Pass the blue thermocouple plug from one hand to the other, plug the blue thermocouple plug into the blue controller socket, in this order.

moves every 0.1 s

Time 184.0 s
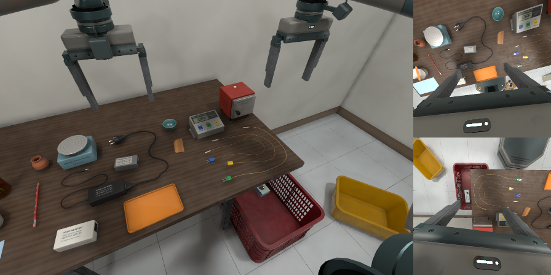C544 R562576388500600500404500471128e621522328 L444574356500600500596500529128e382519299

R499499498 L499499498
L501501499500501500500
L504503499500503500487
L513512501500510500500
R500498499 L524523503500519500474
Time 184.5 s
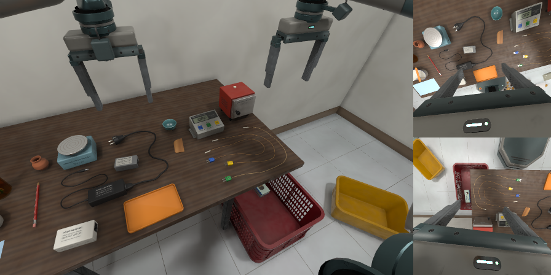C544 R562576388500600500404500471128e621522328 L445575356500600500597500526115e382520300

L536535505500528500500
L545543506500534500486
L549547507501537500500
L551548507501538499486e536531527
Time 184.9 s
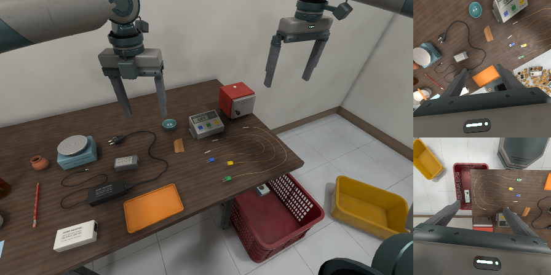C544 R562576388500600500404500471128e621522328 L458587358499600499600501493088e390528308

L552549507501539499500e539531526
L552549507500539499486
L552550507500539500500
L552550507501539499486
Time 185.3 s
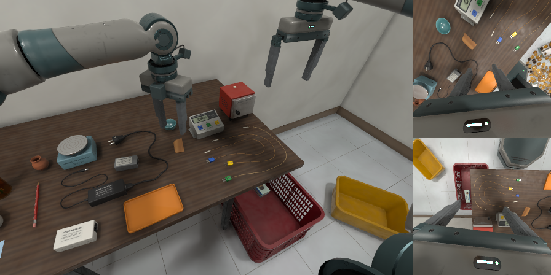C544 R562576388500600500404500471128e621522328 L474603361500600499588500452060e403537316

L551549507501539499500
L551549507501539499490
L548548507501537500500e547533513
L544548506501534500500e544531510
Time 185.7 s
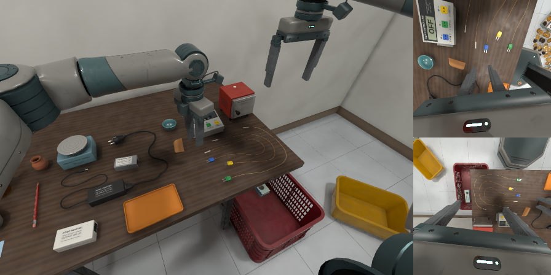C544 R562576388500600500404500471128e621522328 L491619364500600499560499420036e417548321

L534546504501526500500e536528507
L521544502501516499500
L510542500501508499500
L504538500
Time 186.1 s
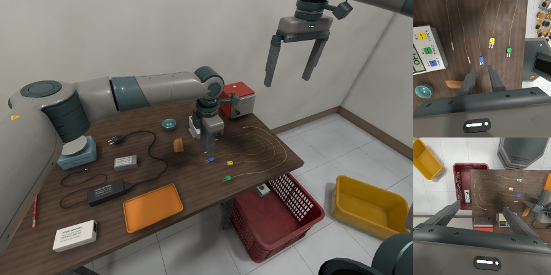C544 R561576388500600500404500471128e620522328 L499633365500600499541499409036e426557323

L501531499
R499499498 L500521499
L500511499
L499505499
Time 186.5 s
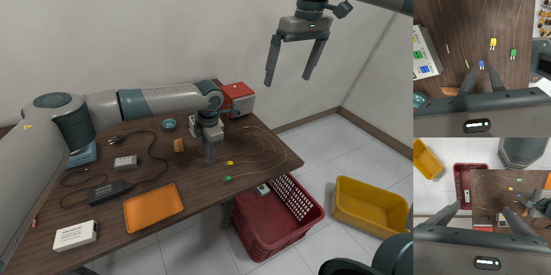C544 R561575388500600500404500471128e620522328 L500641365500600500540500408036e426562322

hold
hold
hold
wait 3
L499498497
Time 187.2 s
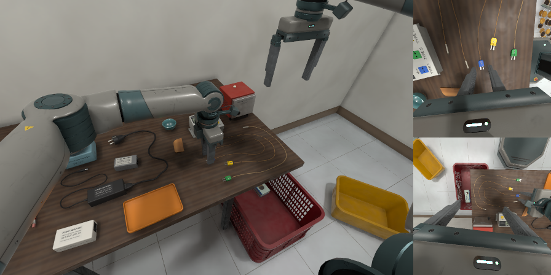C544 R561576388500600500404500471128e620522328 L500642365500600500540500408036e426562322

hold
hold
hold
L499499499500500500496
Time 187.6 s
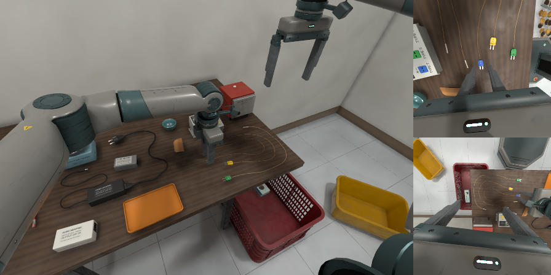C544 R561576388500600500404500471128e620522328 L500642365500600500540500408035e426562322

L499500499
L499501499500500500496
L499506499
L499509499
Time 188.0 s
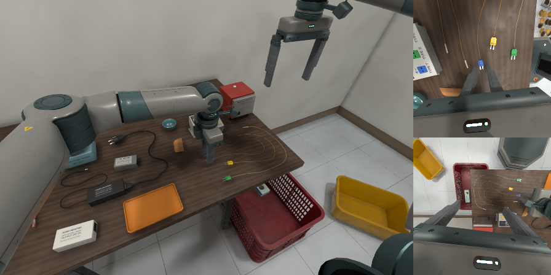C544 R561576388500600500404500471128e620522328 L499643365500600500540500408028e426563322

R497500499500502500500 L499511499
R493501499499505501490 L499510499
R483505498498513504500 L499507499
R473509497496521507487 L499505499501500500496
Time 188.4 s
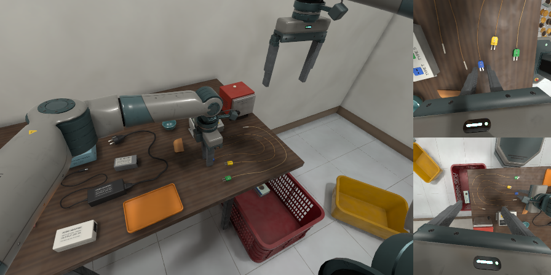C544 R559577388498600498402498479105e620522329 L499646365500600500540500408028e426565322

R463514497494529509500
R458516496492533510487e488504512 L500500499500500500476
R455518496491536511500e487505513
R454518496489536511487e487507513
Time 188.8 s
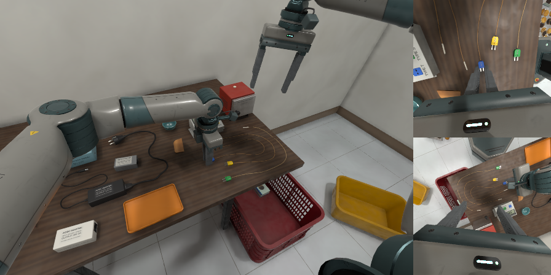C544 R546582387486599493402487515079e617524332 L499647365500600500540500408015e427566322

R453518496488536510500e486508513 L500497498
R453518496487536510488e486509513 L499492498
R453518496485536509500e485510514 L499480499
R453517496484536509487e485510514 L499469500501500499500
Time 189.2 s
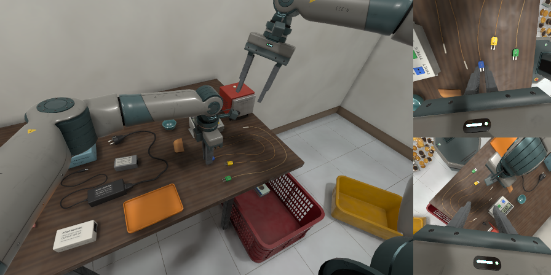C544 R531589387472595487417483553054e612526336 L499644365500600500540500408015e426564322

R453517496483535508500e484511514 L498461504502500496500
R453517497482534508487e484512514 L497459508504500492500
R454519496481533507500e483513514 L496462514505501487500
R456519496481530506495 L495465520507501482500
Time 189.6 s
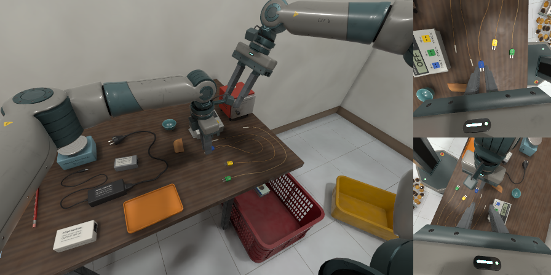C544 R517595386459589481444491582036e608529340 L499632368509599504539500408015e421559322

R462523495485524505500 L495469524509501479500e457502490
R469525495489517503500 L494470525510500477500
R477528494 L495471525510500478500
R482530493 L495473522509500480500
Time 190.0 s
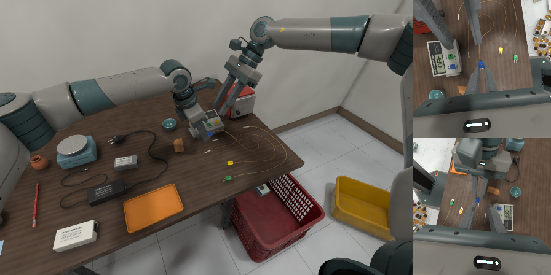C544 R508603385453585479460501592036e604533343 L498623376532594513539500408015e407559318

R485530493 L496479517507500484500
R488528493 L497487511505500489500
R491521495
R494513497 L499496502
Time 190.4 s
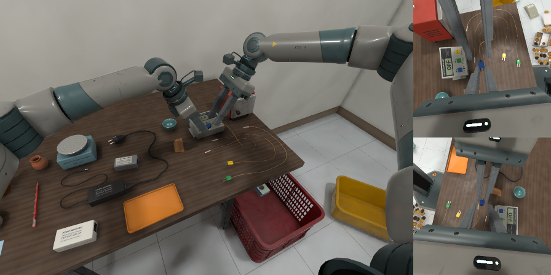C544 R504611383452585479460501592036e602537345 L497619380543588518539500408015e401563316

R497506498
R498502498
hold
hold
hold
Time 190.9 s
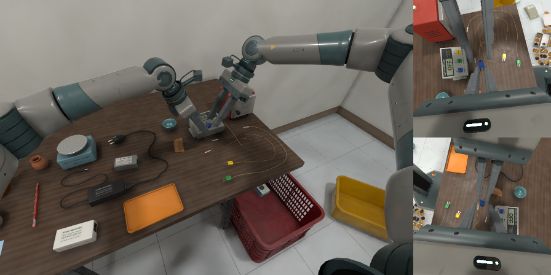C544 R503613383452585479461501592036e602538345 L497618380543588518539500408015e400563316

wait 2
R499498498
hold
R499498497
R500498498e498498501
hold
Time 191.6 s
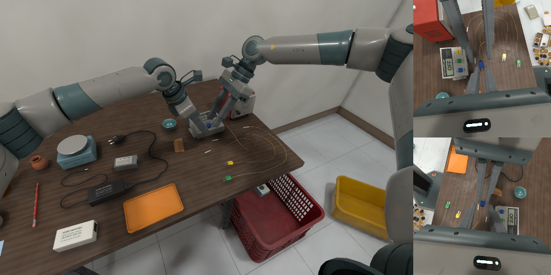C544 R503613383452585479461501592036e602538345 L497619380543588518539500408015e400563316

hold
hold
hold
R499499498500500500483
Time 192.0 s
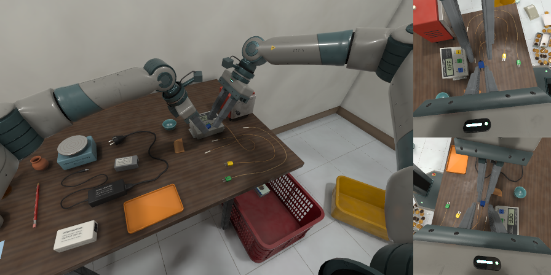C544 R503613383452585479461500592030e602537345 L497619380543588518539500408015e400563316

R498500498
R497503498
R496505498
R495507498
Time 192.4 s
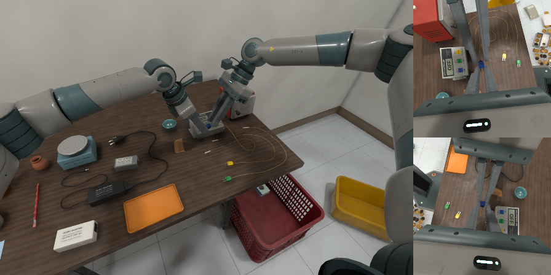C544 R503614383452585479461501592019e601538346 L497619380543588518539500408015e400563316

R495508497
R495508497
R495507497
R496505498
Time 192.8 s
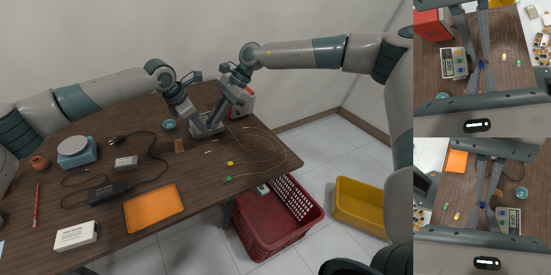C544 R501617382452585479461501592019e600539346 L497619380543588518539500408015e400563316

hold
hold
R499499498
R499499498501500500481
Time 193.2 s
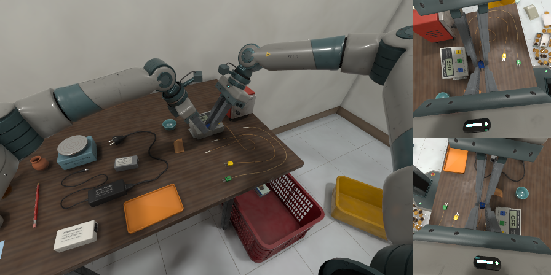C544 R501617382452585479461501592019e600539347 L497619380543588518539500408015e400563316

hold
hold
R500499498500500500500
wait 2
L499499499500500500519
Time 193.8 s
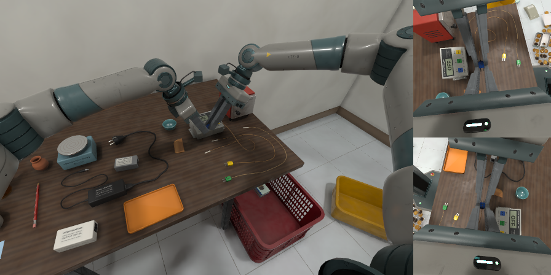C544 R501617382452585479461500592015e600539346 L497619380543588518539500408015e400563316

R499499499
hold
hold
L499498498
L499497498
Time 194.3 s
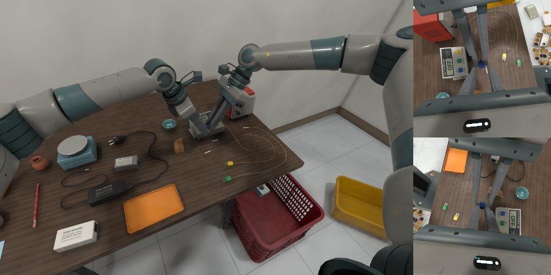C544 R501618382452585479461500592015e600540346 L497619380543588518539500408034e400563316

L497493497500500500504
R499499499499502499500 L492485495
R499499500498504497500 L485477494501500499509
R498499503494510492500 L473473492502499498500
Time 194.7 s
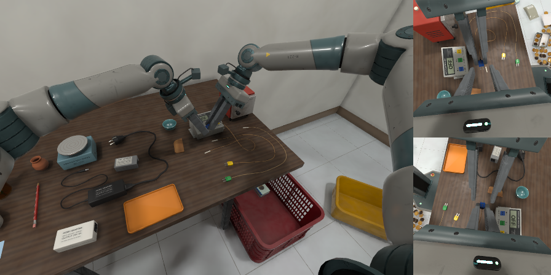C544 R501618382452585479462502593015e599539347 L495616379543588518539500408045e398562315

R496499506490517487500 L461473491504498497506
R494500509488523483500e463480511 L449476490505497496500
R493501510486528479500 L442479489506497495506
R494500511487530478500 L438480489506497494500e442503462
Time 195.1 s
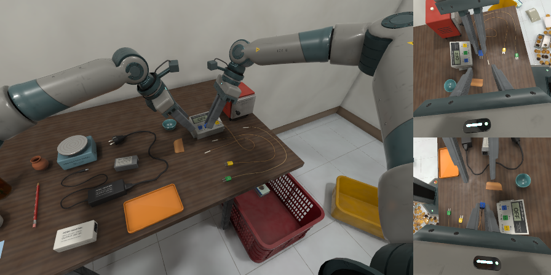C544 R499618385461589477484518597015e591534349 L481608377546586524542503409057e384560308

R494500512488531477500 L438480489507497494507e445503460
R495500512489532476500 L440482490506497494500e449504459
R495500512490532476500e450494510 L445483490506497494506e455505462
R494500512492533476500e451500509 L458488492
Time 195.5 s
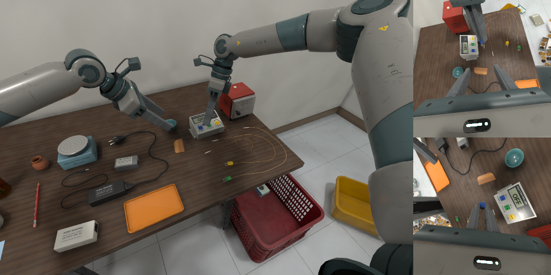C544 R498619389477594475524530592015e576528353 L462603374550580532545507411070e367561295

R494500512494533476500e454506508 L473492495503498497500
R494501511495533476500e451506507 L487495497
R495501511497533476500e452509506
R495501511498533476500e451512505
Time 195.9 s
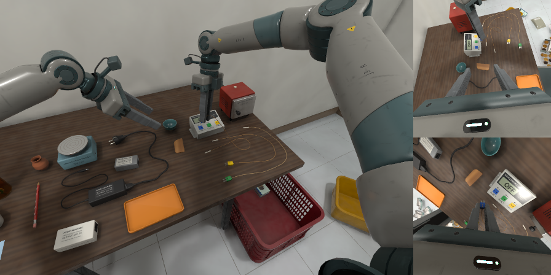C544 R496619393493596474562525575015e562529355 L455601373552578535547508412070e362561290

R495502511500533476500e449513504 L499499499
R495505511501530478500e452518503
R495510510501525481500e455525503
R496517509501517487500e462527503
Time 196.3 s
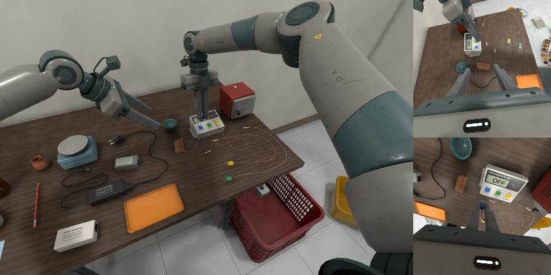C544 R495620397508596473587507549015e548533356 L455600373552578535547508412070e362561290

R496523508501510492500e470528502
R498523506
R499519504
R499511502
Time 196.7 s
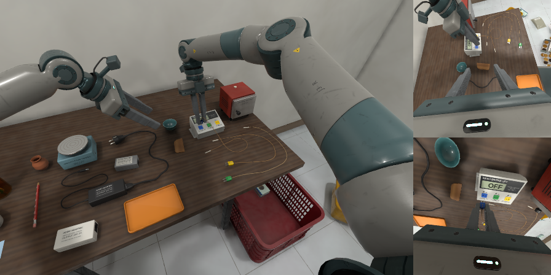C544 R494627399512595473591500542015e542540356 L455600373552578535547508412070e362561290

R500506500
hold
hold
hold
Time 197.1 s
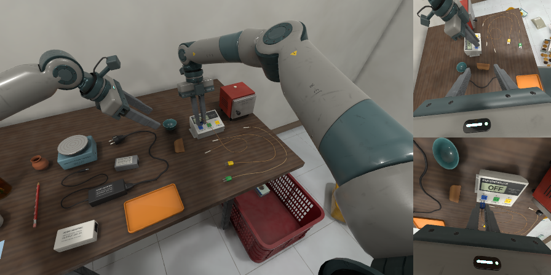C544 R493629400512596473591500542015e541541357 L455600373552578535547508412070e362561290

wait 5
R501499499
R502499499 L502499499
hold
hold
hold
hold
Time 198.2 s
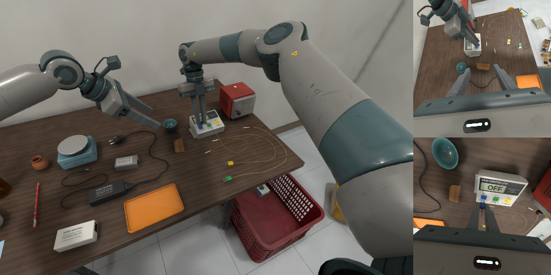C544 R494629400512596473591500542015e541541357 L455600373552578534547508412070e362561290

R501500500
R501502501
R501503501
R501504501
R501503501
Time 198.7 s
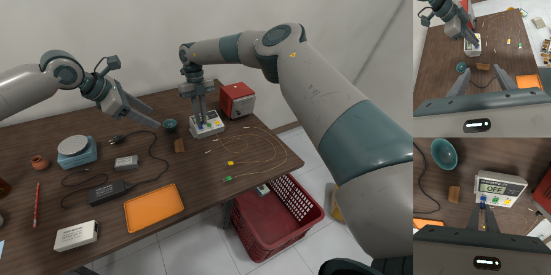C544 R494630400512596473591500542015e541542357 L455600373552578534547508412070e362561290

hold
hold
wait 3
R500500499
hold
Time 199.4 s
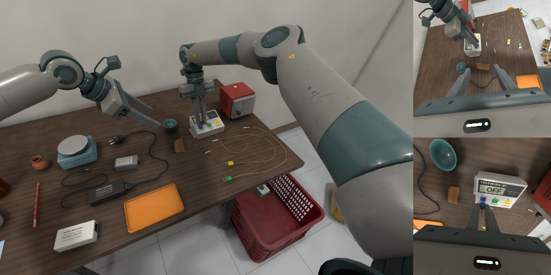C544 R494631401512596473591500542015e540543357 L455600373552578534547508412070e362561290

R501501499
R501501499
R501502499
R501502499
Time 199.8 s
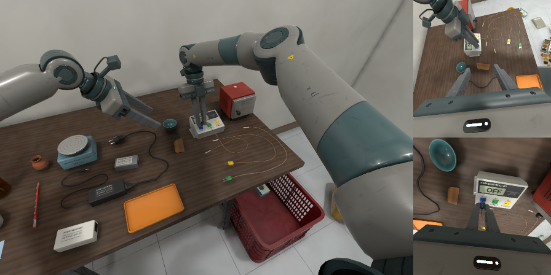C544 R494631401512596473591500542015e540543357 L455600373552578534547508412070e362561290

R500502500
R500503500
hold
hold
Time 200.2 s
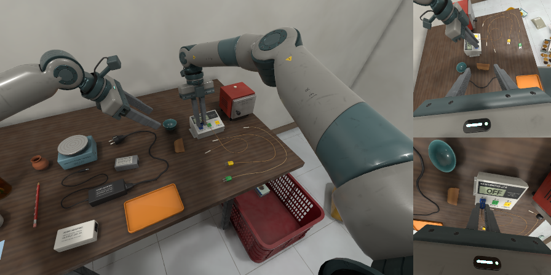C544 R494632401512596473591500542015e539544357 L455600373552578535547508412070e362561290

hold
R501503499
R500505500
R500507500
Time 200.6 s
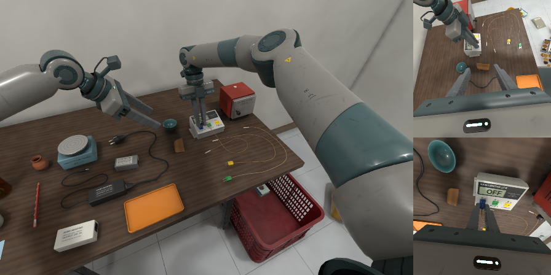C544 R493633402512596473591500541015e539545357 L455600373552578535547508412070e362561290

R500507500
R500508500
R500509500
R501510500 L501500500
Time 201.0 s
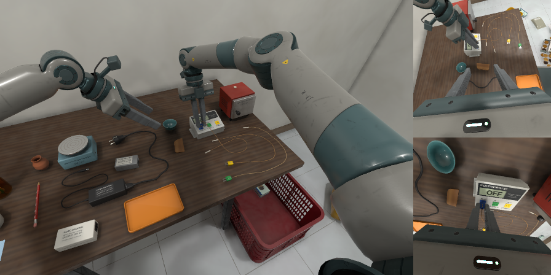C544 R493634402512595473591500541015e538546357 L455600374552578535547508412070e362561291

R501510500
hold
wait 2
R501504499
R501502499
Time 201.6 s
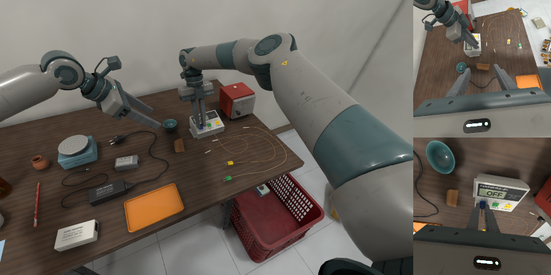C544 R493634402512596473591500542015e538546358 L455600374552578535547508412070e362562291

R501500499
R501499499
hold
R501498499
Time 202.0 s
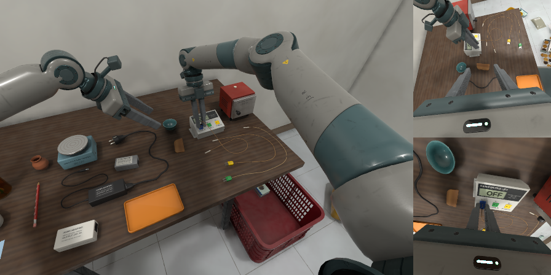C544 R493634402512595473591500542015e538546357 L456600373552578534547508412070e362561290

hold
hold
R501499499500500500519
R501499499500500500525
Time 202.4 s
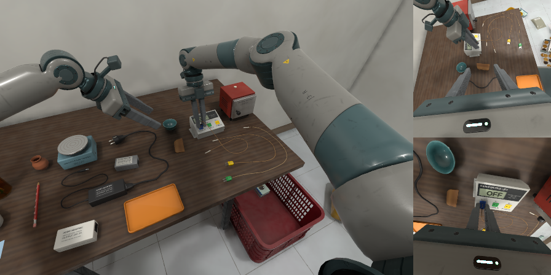C544 R493634402512596473591500542023e539546357 L456600373552578534547508412070e362561290

hold
R500497499500500500505
R499490501
R498482503501500500505
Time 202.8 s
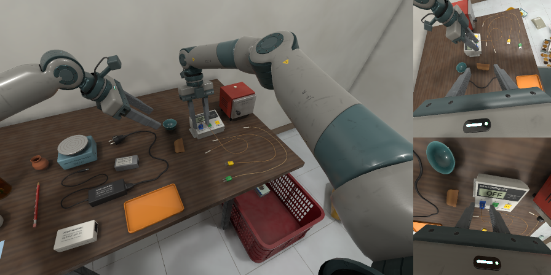C544 R493633402512595473591500542045e538546357 L456600373552578534547508412070e362561290

R498472505
R498463507
R497452508
R496445508
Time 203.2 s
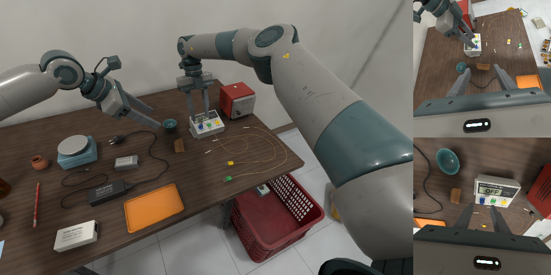C544 R492623404512596474591500541050e536541356 L456600373552578534547508412070e362561290

R496442508
R497445507
R498458504
R499472502
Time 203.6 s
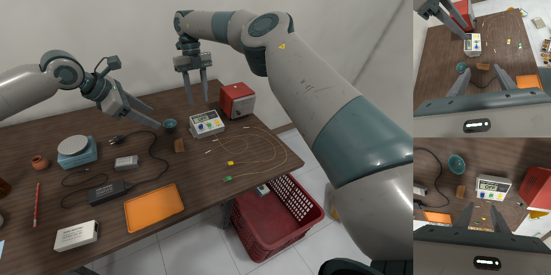C544 R491606408512596474591500541050e531536354 L456600373552578535547508412070e362561290

R500485500
hold
hold
hold
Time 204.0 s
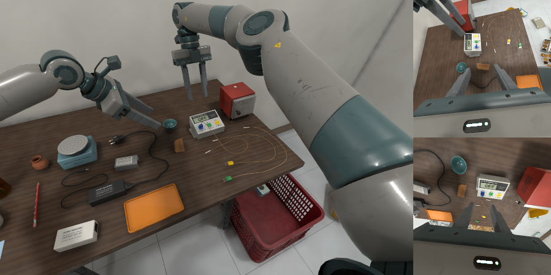C544 R490603408512596474591500542050e529535353 L456600373552578534547508412070e362561290

hold
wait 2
R502500497
hold
hold
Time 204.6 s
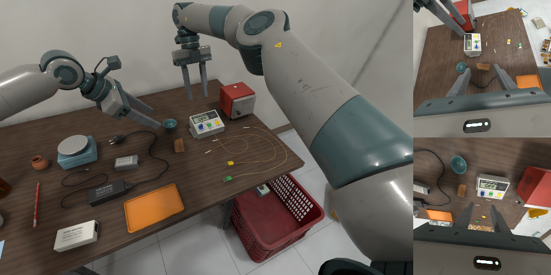C544 R491603408512596474591500542050e529535353 L456600373552578534547508412070e362561290

R502499497
hold
hold
hold
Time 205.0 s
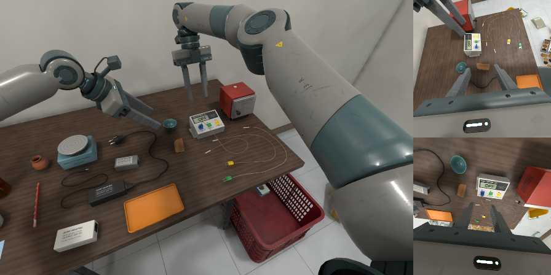C544 R491603408512596474591500542050e529535353 L456600373552578535547508412070e362561290

hold
hold
hold
hold
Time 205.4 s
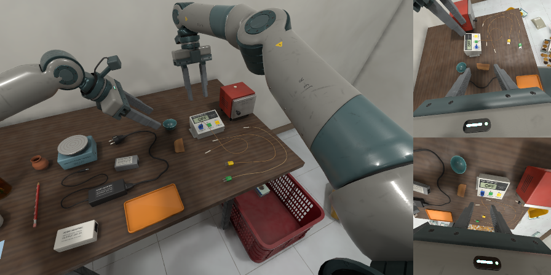C544 R491603408512596474591500542050e529535353 L456600373552578534547508412070e362561290

hold
hold
hold
hold
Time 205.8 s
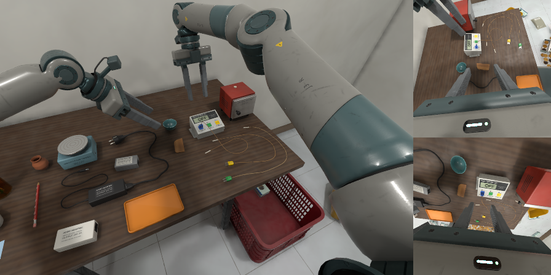C544 R491603408512596474591500542050e529535353 L456600373552578534547508412070e362561290

done
